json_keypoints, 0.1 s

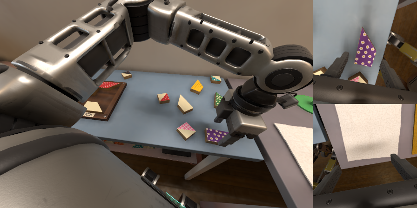R 390 -380 223, 0 0 -100, 44 -90 0, 110. L 344 -46 52, 1 0 -100, -94 -33 -1, 70. Base. Head 32 48. Camera 107 42 349, 57 35 -74, 53 -85 0
{"right": {"points": [390.7, -379.9, 343.1, 361.6, -321.6, 223.2, 418.7, -438.4, 223.0]}, "left": {"points": [343.7, -46.7, 172.5, 301.8, -61.3, 52.2, 386.9, -31.1, 52.8]}, "base": [0.0, 0.0, 0.000], "head": [0.558, 0.839]}

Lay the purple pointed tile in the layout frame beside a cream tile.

{"left": {"points": [344.7, -46.1, 166.5, 301.8, -60.9, 46.6, 387.1, -31.4, 46.4]}}
